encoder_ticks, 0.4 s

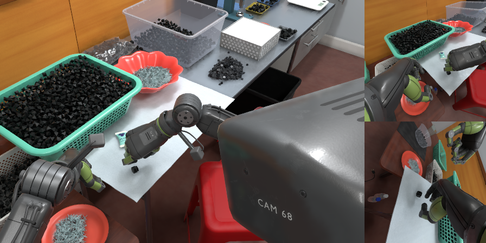R joints 25 46 -19 104 63 -68 -52, 517 -270 34, 39 -16 -91, 38 93 0, 6, tips 17 31 106, 18 62 108, 6 44 74, -10 40 66, -21 39 59. L joints 64 12 -64 91 50 -65 62, 511 -120 112, -16 -46 -87, -95 30 1, 21, tips 16 -22 106, 17 -72 107, 6 -43 74, -10 -40 66, -21 -39 59. Torso joints 288. Camera 82 163 725, 42 -61 -67, -80 -59 4
2333,2568,1836,3235,2765,1277,1458,6,17,31,106,18,62,108,6,44,74,-10,40,66,-21,39,59,2774,2189,1315,3084,2613,1312,2752,21,16,-22,106,17,-72,107,6,-43,74,-10,-40,66,-21,-39,59,288

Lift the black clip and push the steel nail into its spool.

2353,2617,1888,3143,2776,1260,1514,5,18,33,106,18,62,107,6,44,75,-10,40,67,-21,39,60,2736,2070,1273,2947,2529,1384,2760,21,16,-22,106,16,-72,107,6,-43,75,-10,-40,66,-21,-39,59,288
